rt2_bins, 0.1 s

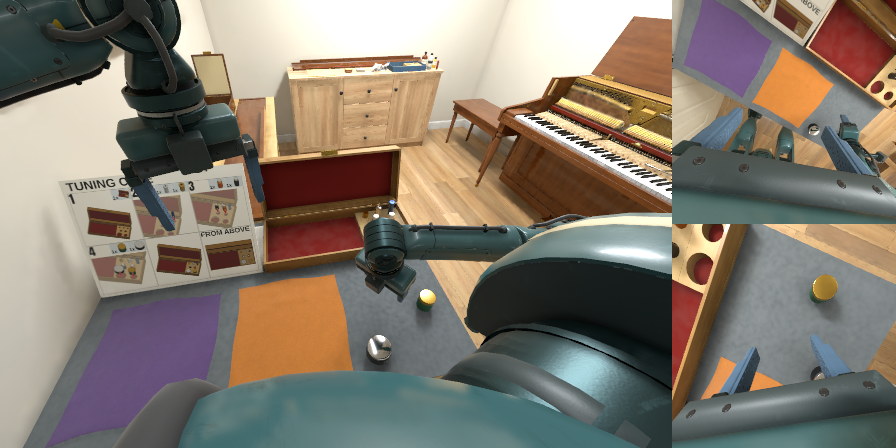R 316 -294 96, 10 -26 -96, -95 -32 -1, 72. L 416 -28 371, 0 0 -100, 0 -100 0, 110. Base. Camera 101 -41 593, 63 -36 -69, -50 -87 0

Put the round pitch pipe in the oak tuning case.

0 114 141 128 128 127 112 89 128 128 128 128 128 128 0 128 128 128
